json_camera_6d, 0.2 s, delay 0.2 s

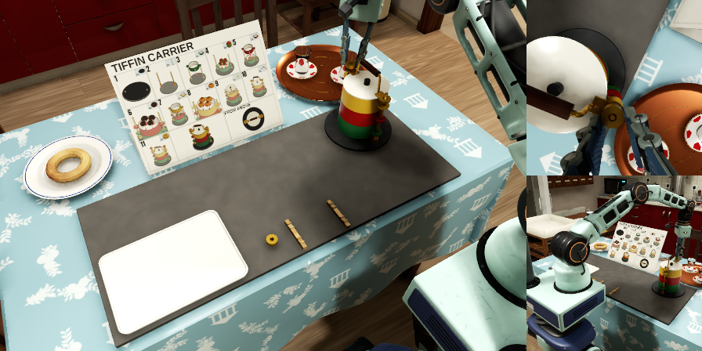R 238 -315 1083, 2 64 77, -92 -29 26, 26. Base. Camera 829, -2 -65 -76
{"arm": {"position": [0.238, -0.315, 1.083], "rotation": [-0.385, 0.711, -0.588, -0.923, -0.285, 0.259], "gripper": 0.026}, "base": [0.000, 0.000, 0.000]}

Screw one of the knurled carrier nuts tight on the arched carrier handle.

{"arm": {"position": [0.234, -0.315, 1.083], "rotation": [0.149, 0.756, -0.638, -0.989, 0.125, -0.082], "gripper": 0.041}, "base": [0.000, 0.000, 0.000]}
